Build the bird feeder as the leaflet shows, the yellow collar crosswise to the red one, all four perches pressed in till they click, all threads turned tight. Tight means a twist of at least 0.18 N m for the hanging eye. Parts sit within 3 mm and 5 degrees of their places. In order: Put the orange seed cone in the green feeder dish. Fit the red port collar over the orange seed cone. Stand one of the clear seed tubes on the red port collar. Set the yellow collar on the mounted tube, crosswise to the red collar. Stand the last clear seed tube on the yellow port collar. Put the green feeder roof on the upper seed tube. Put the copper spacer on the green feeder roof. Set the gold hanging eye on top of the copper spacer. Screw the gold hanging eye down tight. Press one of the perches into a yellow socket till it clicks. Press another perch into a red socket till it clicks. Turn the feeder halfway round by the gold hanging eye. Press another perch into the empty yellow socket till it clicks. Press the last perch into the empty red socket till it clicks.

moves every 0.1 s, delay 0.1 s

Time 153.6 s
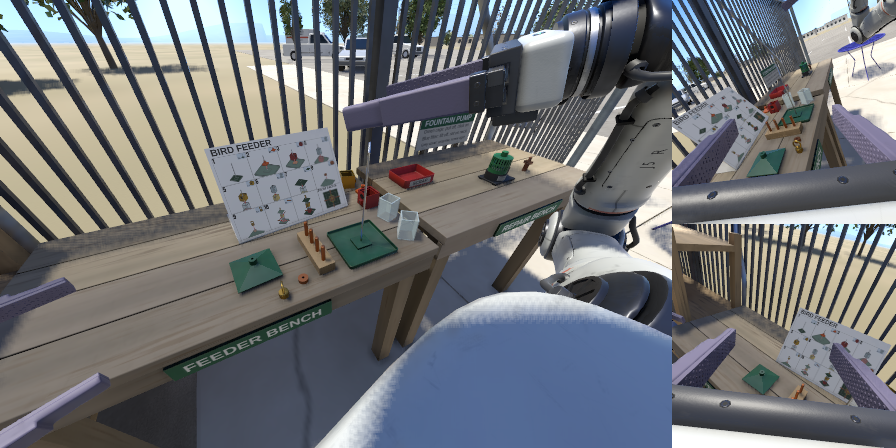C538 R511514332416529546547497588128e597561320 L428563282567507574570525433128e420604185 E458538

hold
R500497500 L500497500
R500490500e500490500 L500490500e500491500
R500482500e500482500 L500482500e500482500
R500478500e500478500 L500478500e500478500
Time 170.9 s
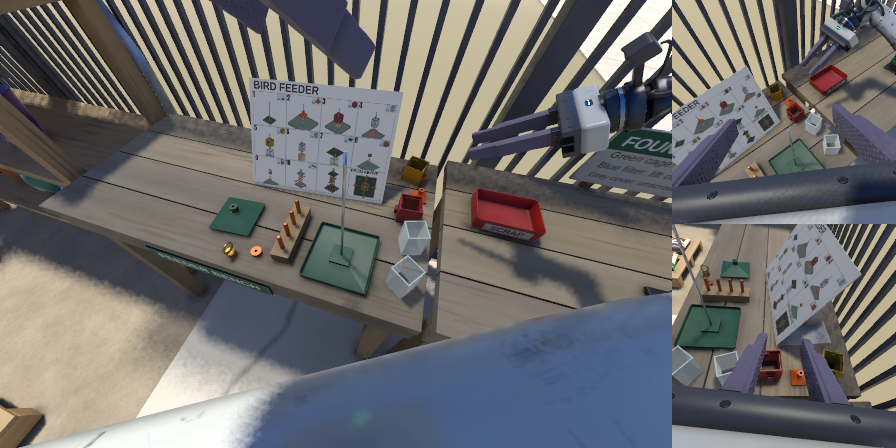C553 R569573354426559533540499592046e622571267 L493514311557562554568501427128e405529280 E488554

R502547520498494496500e486506518
R503547521498495497500
R504546521499496497500
R505544521500496497500
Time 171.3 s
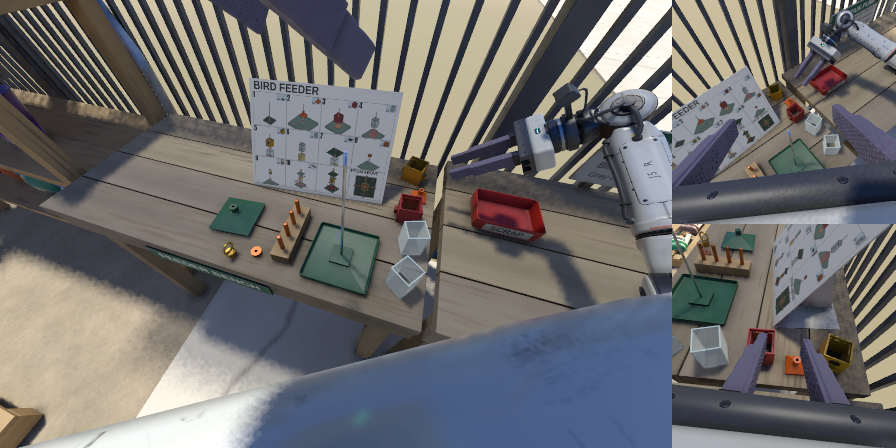C553 R569594363426563524531500595046e616573275 L493514311557562554568501427128e405529280 E488554

R505537519500497497500
R504530515499498497500
R503521511
R502513507500500499500
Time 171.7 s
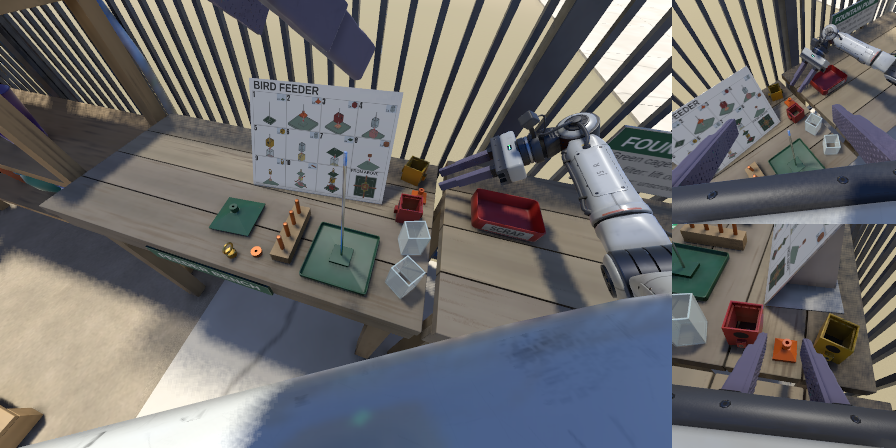C553 R571611370427566519525500597046e609573284 L493514311557562554568501427128e405529280 E488554

R502506503
R501502501500500499500
hold
hold
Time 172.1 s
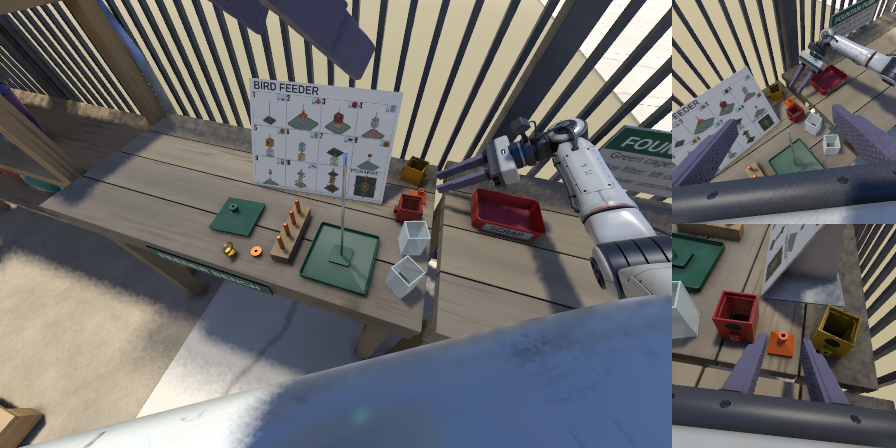C553 R572614372428566518525500597046e607573286 L493514311557562554568501427128e405529280 E488554

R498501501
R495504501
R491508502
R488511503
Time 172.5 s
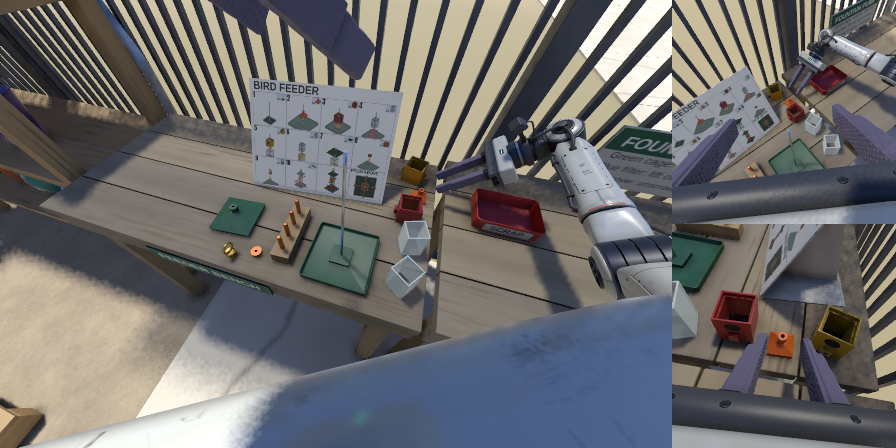C553 R571615373428567518525500597046e607573286 L493514311557562554568501427128e405529280 E488554

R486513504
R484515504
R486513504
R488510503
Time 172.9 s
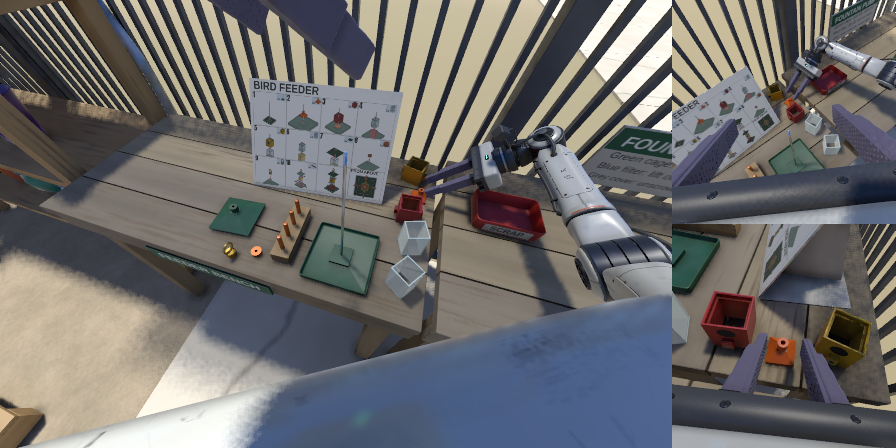C553 R565621374428567518524500597046e604575287 L493514311557562554568501427128e405529280 E488554

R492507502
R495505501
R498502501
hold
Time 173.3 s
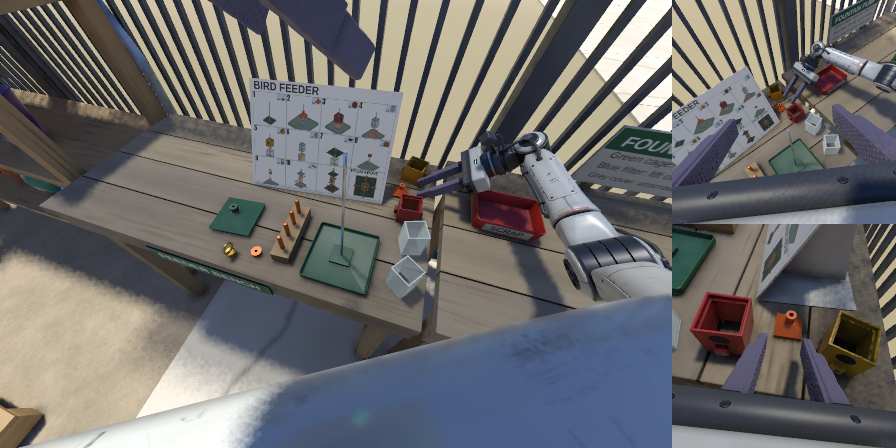C553 R561624375428567518525500597046e601576288 L493514311557562554568501427128e405529280 E488554

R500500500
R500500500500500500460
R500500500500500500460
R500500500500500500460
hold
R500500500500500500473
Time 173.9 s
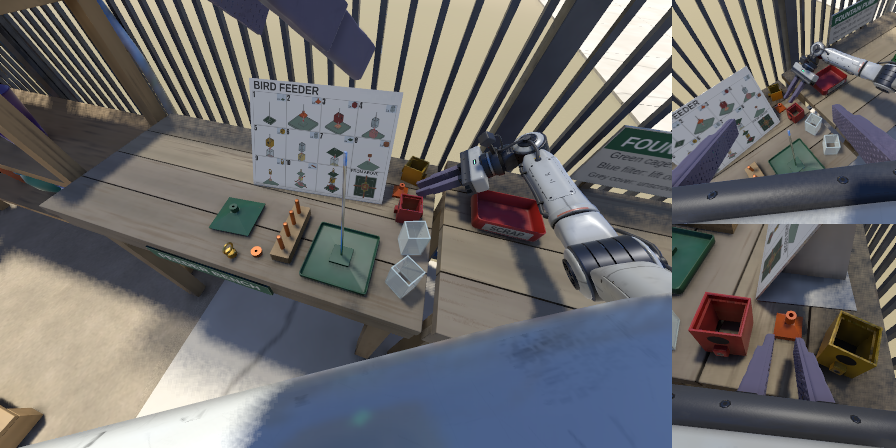C553 R561624375428567518525500597027e601577288 L493514311557562554568501427128e405529280 E488554

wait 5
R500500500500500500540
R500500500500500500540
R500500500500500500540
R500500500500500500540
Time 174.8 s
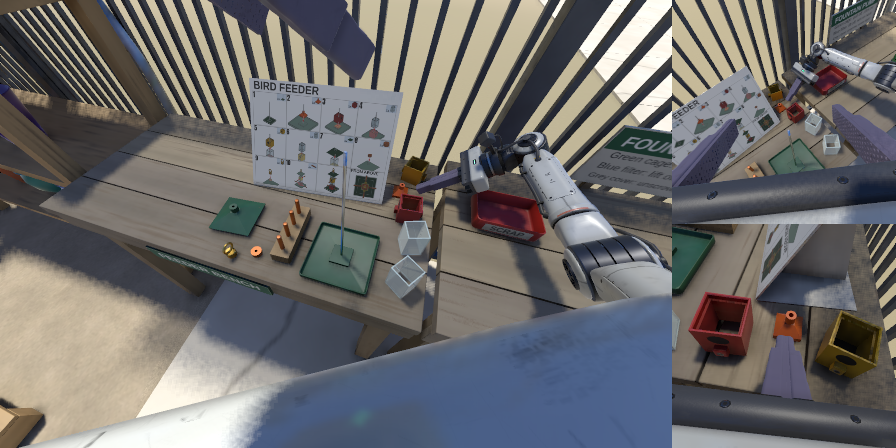C553 R561624375428567518525500597000e601577288 L493514311557562554568501427128e405529280 E488554

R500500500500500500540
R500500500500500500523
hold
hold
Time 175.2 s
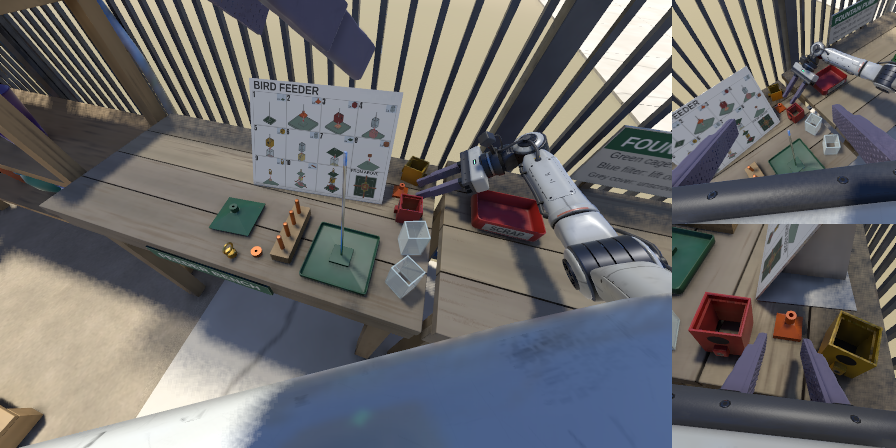C553 R561624375428567518525500597047e601577288 L493514311557562554568501427128e405529280 E488554

R498500500
R496499502
R491499503
R487499505
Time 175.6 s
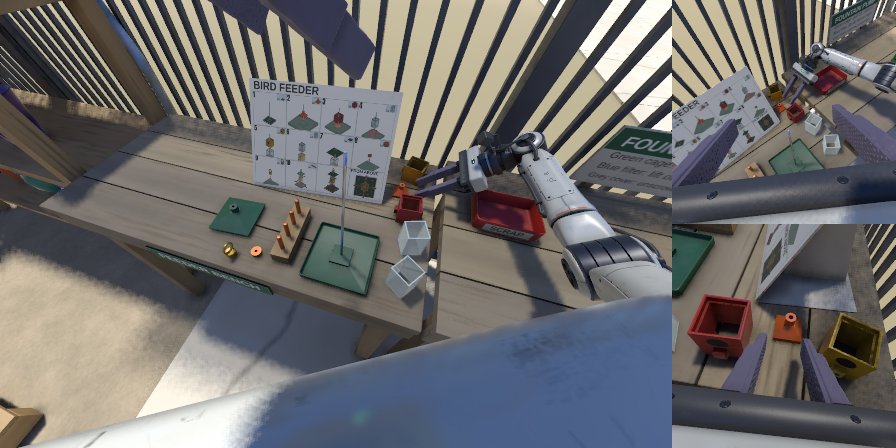C553 R559624376428567518525500597047e601577288 L493514311557562554568501427128e405529280 E488554

R483500507
R480500508e488504506
R480500507e488504506
R484501506e490502505
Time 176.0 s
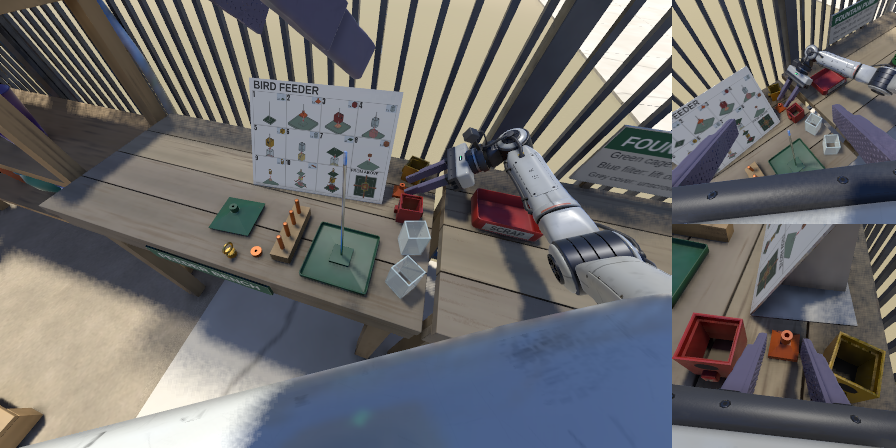C553 R551624378428567518525500597047e597577291 L493514312557562554568501427128e405529280 E488554

R489501505
R493501503
hold
R499500500
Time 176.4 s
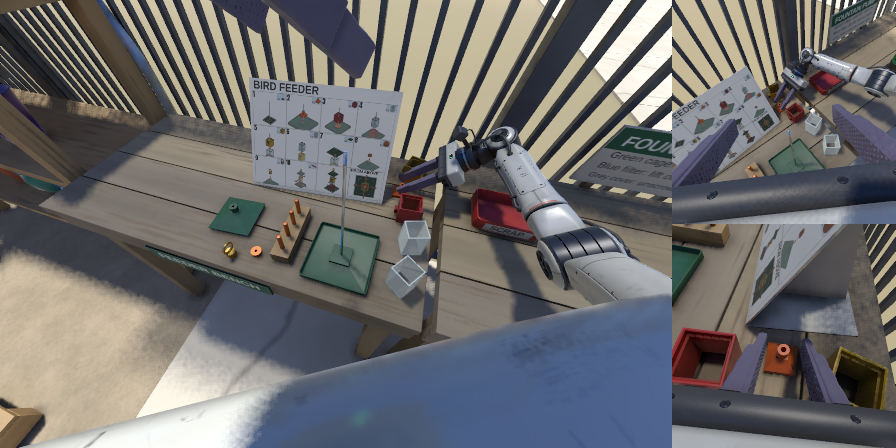C553 R547624380428567518525500597047e594578293 L493514311557562554568501427128e405529280 E488554

R500500500500500500460
R500500500500500500460
R500500500500500500460
hold
R500500500500500500466
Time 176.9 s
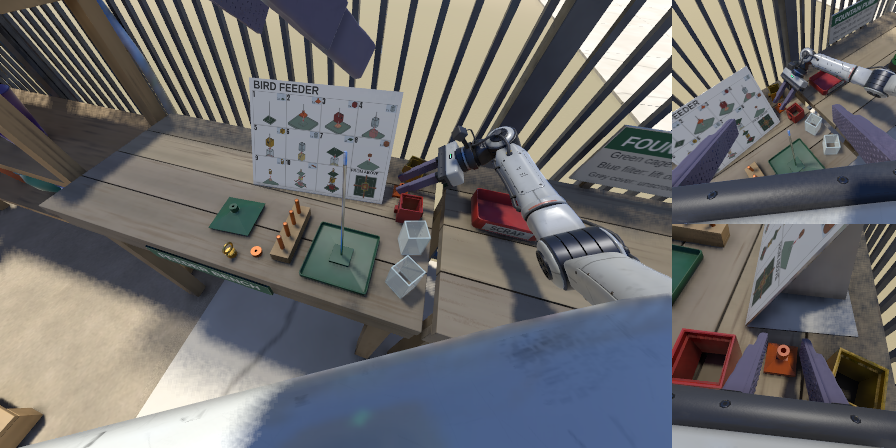C553 R547624380428567518525500597045e593578293 L493514311557562554568501427128e405529280 E488554

hold
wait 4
R500497500
R500493500
R499485499
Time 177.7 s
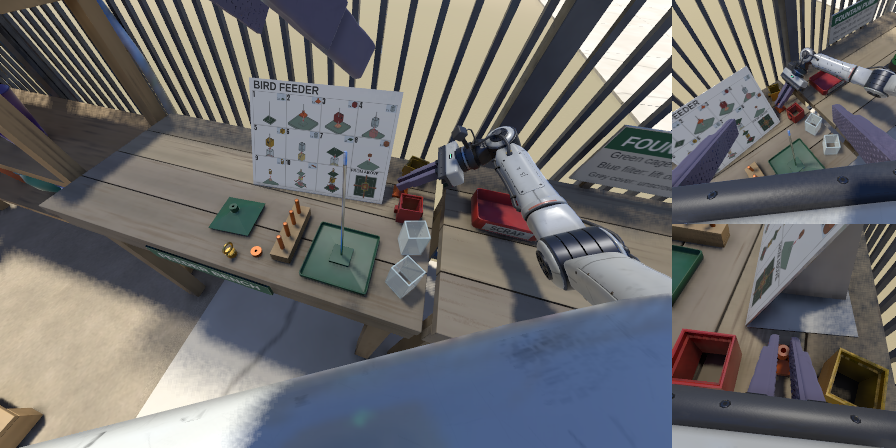C553 R547624380428567518525500597015e594578293 L493514311557562554568501427128e405529280 E488554

R498478498
R496470495
R494463492
R492457488
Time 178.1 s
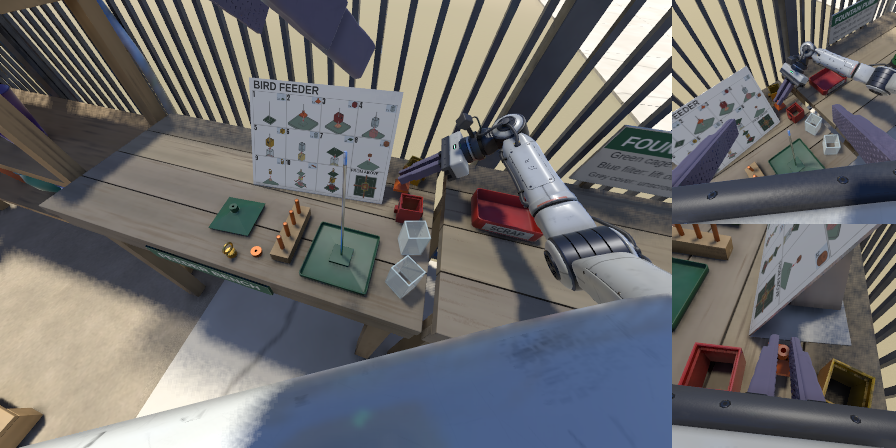C553 R546616379428567518525500597015e596576292 L493514311557562554568501427128e405529280 E488554

R489454486500500500500e509496496
R487453484e507496498
R487453483e506494500
R486452483500500501500
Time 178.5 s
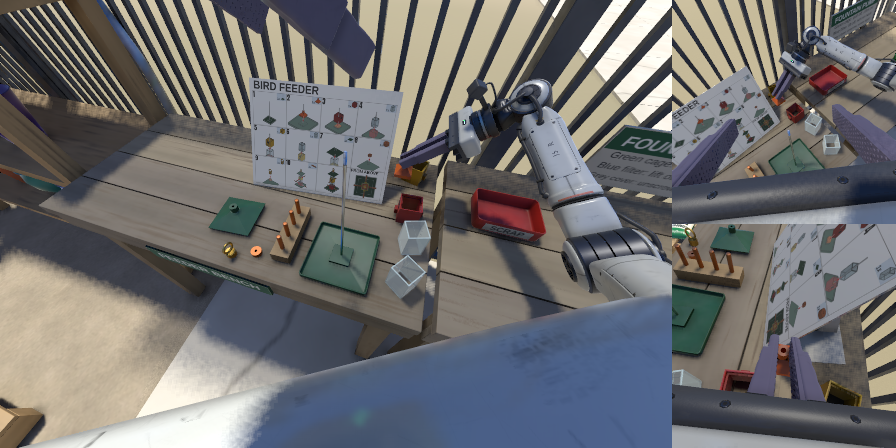C553 R542595373429568519525499597015e601574290 L493514312557562554568501427128e405529280 E488554

R486452482
R486453482500500500500
R484454481500500500500
R483455480e496487512
